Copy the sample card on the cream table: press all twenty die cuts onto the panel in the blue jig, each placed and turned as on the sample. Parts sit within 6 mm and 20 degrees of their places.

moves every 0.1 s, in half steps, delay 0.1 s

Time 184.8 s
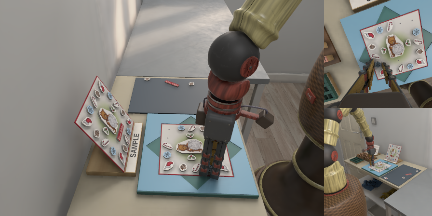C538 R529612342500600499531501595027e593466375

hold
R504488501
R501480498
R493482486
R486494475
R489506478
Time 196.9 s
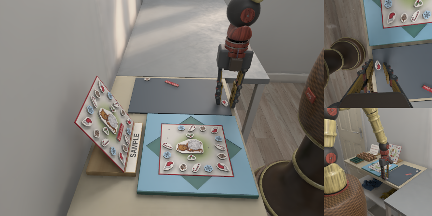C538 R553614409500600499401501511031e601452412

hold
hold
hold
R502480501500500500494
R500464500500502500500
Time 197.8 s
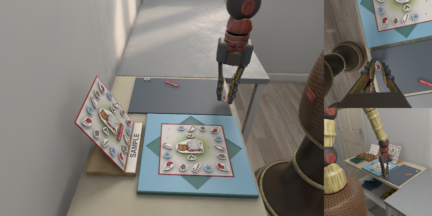C538 R550609408500600499403501524020e603450411

R451484467500570500500
R452486468500572500500
R452488468500572500500
R452490468500572500500
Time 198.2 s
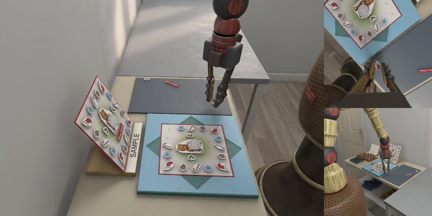C538 R540607401500600499426501567020e600451407

R450492469499572502500
R452494468497574501500
R451496467497574501500
R450496469500572500500
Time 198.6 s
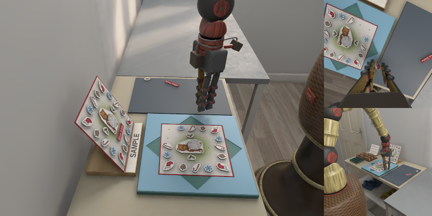C538 R530606394500600499468501595020e595455403

R452500470500572500500
R451500467500572500500
R452502468500572500500
R451504467499572502500
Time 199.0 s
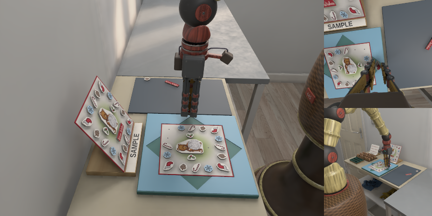C538 R519606387501600499519501598020e590460400

R452508468499572502500
R454508469499568502500
R464504477499550502500
R478502485499528502500
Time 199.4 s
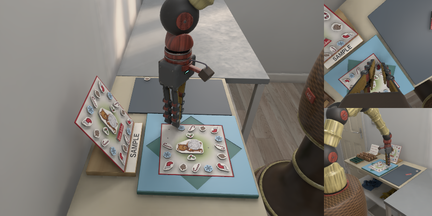C538 R509608380501600499564500576020e584467396

R491498494
hold
R502496501500500500500
R502498501
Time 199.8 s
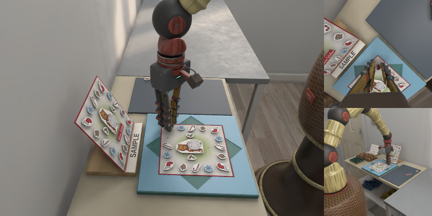C538 R505608378500600499573501568020e583469395

hold
hold
hold
R504502501
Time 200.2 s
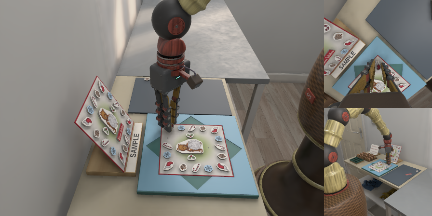C538 R505609378500600499574500568020e582469395

R504510501
R504514501
R502510501500500500510
R502504501499500502506
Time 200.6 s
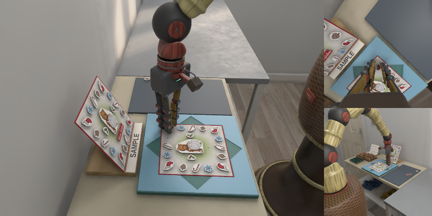C538 R505611378500600499574500568020e582471395

R502500501
hold
R501496503500500500500
hold
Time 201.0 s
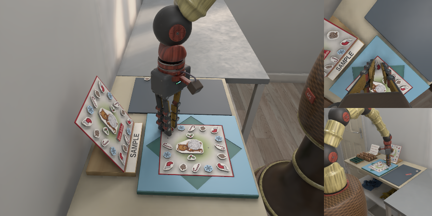C538 R506612378500600499574501568025e582471395

hold
R502496501
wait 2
R502486501
R500480500
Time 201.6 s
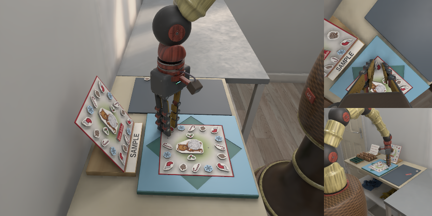C538 R505612378500600499574500568026e581471394

R490482492
R483494483
R484506485
R494512493
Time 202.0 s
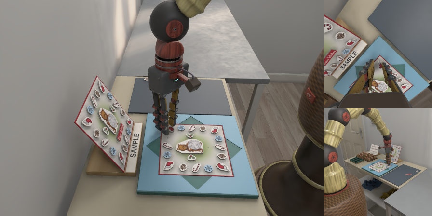C538 R503610376500600499574501568026e581471394

R501508503
hold
hold
R503488503
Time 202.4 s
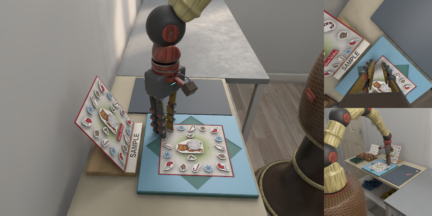C538 R502611375500600500574500568026e580473393

R501474507500502500508
R497468529499506502500
R494474553499512502500
R488482579500518500500
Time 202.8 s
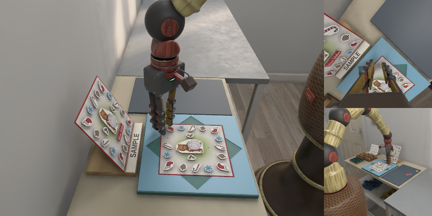C538 R502608377500600500575500566026e581471394

R482484594500522500500
R479486601500524500500
R481488602500526500500
R483492601500524500500
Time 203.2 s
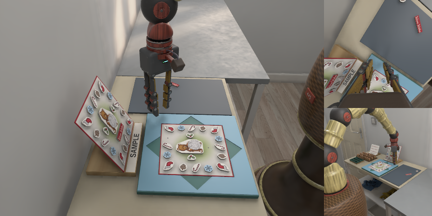C538 R498605395500600499584501555034e580470404

R483496601500524500500
R483500601503524499500
R481500600502524501500
R481504600502524501500
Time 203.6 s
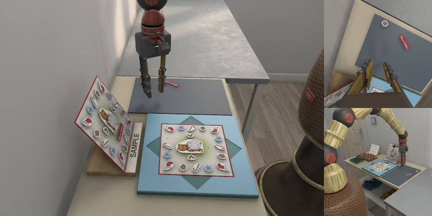C538 R494605416500600499592500539034e578472415

R483508601502524501500
R483512601502524501500
R483514597502522501500
R487510577500516500500
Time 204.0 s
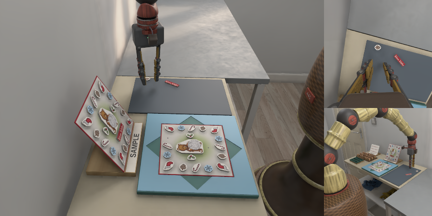C538 R490607436500600499597500523034e575477426

R491506550500510500500
R497502523
R501498507
hold
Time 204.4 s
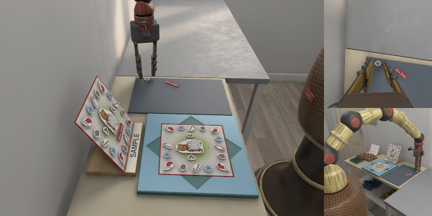C538 R488609448501600499599499515034e574481432

hold
R502496501
hold
R502502501
R503514499
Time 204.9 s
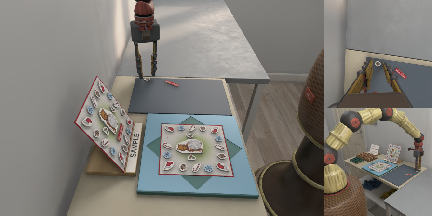C538 R488609448500600499599500515034e574481432

R503520499
R502518501
R502508501501500503483
R504504501
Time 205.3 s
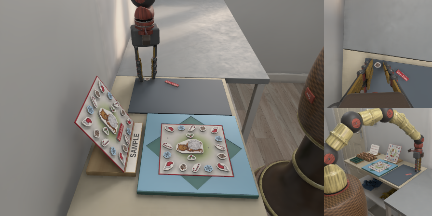C538 R488613448501600499599499515034e573484432

hold
hold
hold
hold
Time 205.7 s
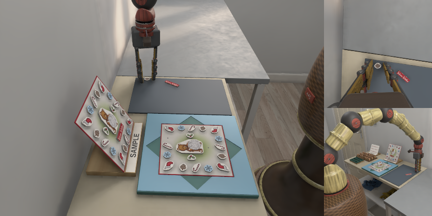C538 R488614448500600500599500515033e573484432

hold
hold
hold
R503478499500500500495
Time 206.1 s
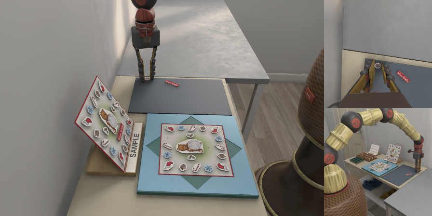C538 R488614448500600500599500515021e573484432

R502464494
R507462473500504500500
R518476445499510497500
R521482416500514500500
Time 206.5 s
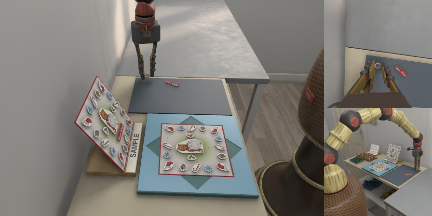C538 R489609444500600500599500513021e574480431

R523482399500518500500
R526482392500518500500
R526486392498518499500
R526490392498518499500
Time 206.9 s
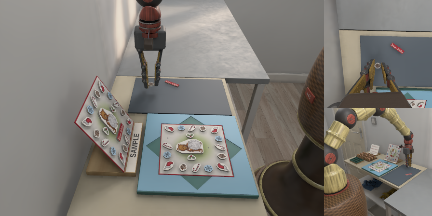C538 R493606424500600500600500501021e577474420

R525492394498520499500
R525496394498520499500
R525498394498520499500
R527502395498518499500
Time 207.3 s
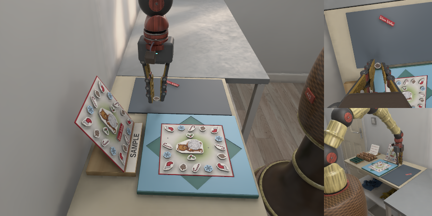C538 R497605401500600500599500487021e579470408

R527504395498518499500
R525508394497518501500
R524510397497518501500
R519508421498514499500
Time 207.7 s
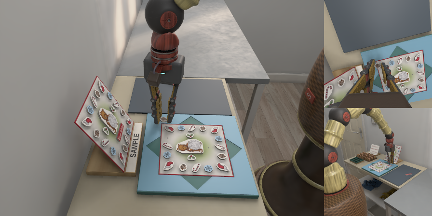C538 R502607379500600500597500474021e581470397

R514504449498508499500
R507500477
hold
hold
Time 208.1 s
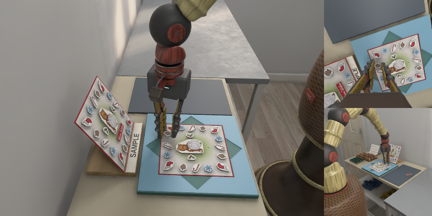C538 R504609369500600499595499469021e582471390

hold
R503504503500496500500
R503510503500494500500
R503514503
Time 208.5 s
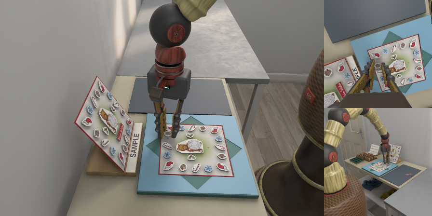C538 R504610369501600499596499470021e582471390

R502508501501500503510
R502504501501500503509
hold
hold
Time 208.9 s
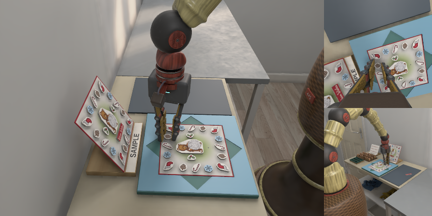C538 R504612369500600500596500471021e581473390

hold
hold
hold
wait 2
R504488501
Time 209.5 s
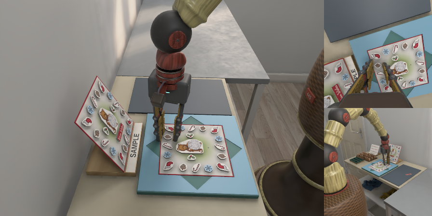C538 R504612369500600500596500471030e581473390

R499480504
R482482508
R469494513
R476508512
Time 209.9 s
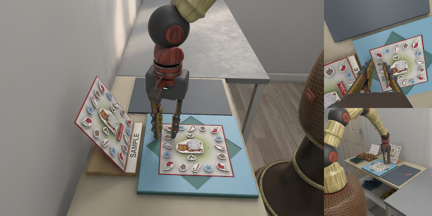C538 R502610370499600500596500471030e581472390

R490512504
R502508501
R504504500
R504504500500500500500
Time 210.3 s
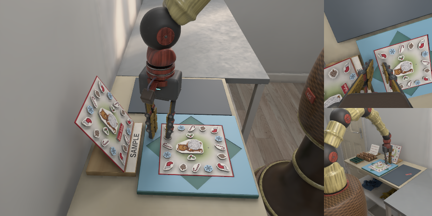C538 R499611371500600499596500471030e579475391

hold
hold
R504488501
R504474506499500502539
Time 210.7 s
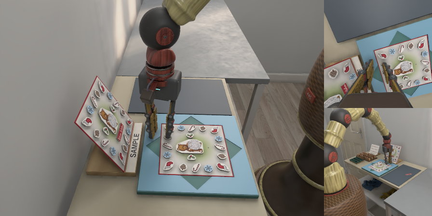C538 R499611371501600500596499471030e579476391

R508468529499504502500
R515474560500508500500
R519482592500512500500
R519482609500514500500
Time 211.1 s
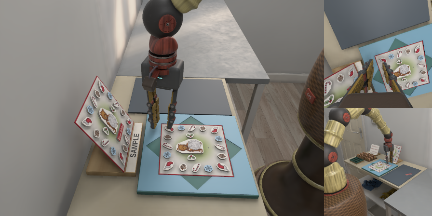C538 R501607379500600499595500468030e581471394

R519484615500516500500
R521490614500516500500
R522496612501516498500
R521498614503516499500
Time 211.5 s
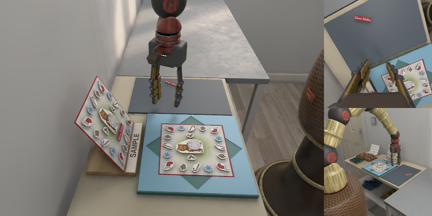C538 R505605402500600499591500458058e583466406

R521502614503516499500
R521506614502514501500
R521512614500514500500
R521514610500514500500
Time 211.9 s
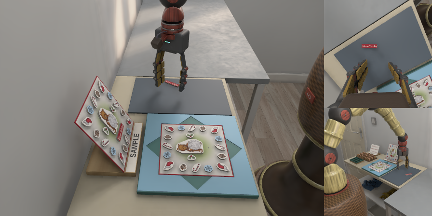C538 R509606425500600499585500448069e585464419

R517514587503512499500
R512508556
R507502526502502501500
hold
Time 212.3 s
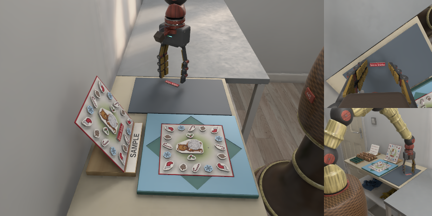C538 R512609441500600499582499442069e585466428

hold
hold
hold
R500508500
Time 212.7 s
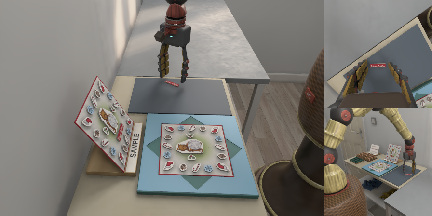C538 R512609441500600499582500442069e585466429

R500518500500502500500
R502522501
R502514501500500500483
R502506501
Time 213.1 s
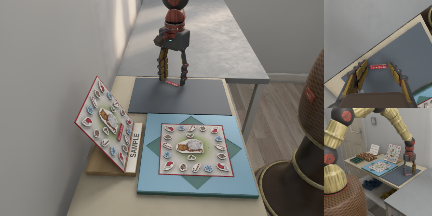C538 R511613441500600500581499441069e584468429

hold
R504498500
hold
hold
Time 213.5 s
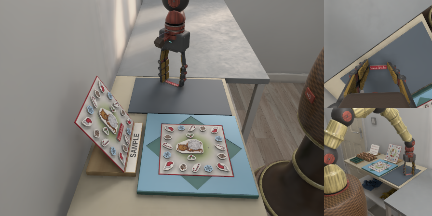C538 R512614441500600500581499442058e583469429

hold
hold
R502496501500500500495
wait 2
R502480501
R503464497500498500500
